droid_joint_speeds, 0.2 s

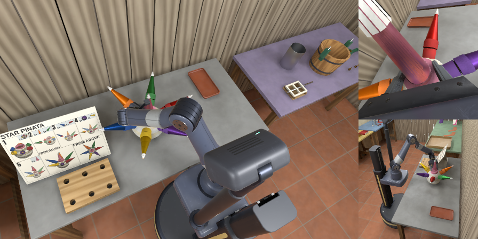R joints -38 43 83 -50 73 124, 518 152 204, 36 -65 -67, -88 -48 -1, 73. Torso joints 491. Base. Camera -103 433 1275, 41 -32 -86, -45 -89 12

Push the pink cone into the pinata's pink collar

[-0.08, -0.04, -0.04, 0.05, 0.11, -0.03, 0.19, 0.001, 0.000, 0.000, 0.00]
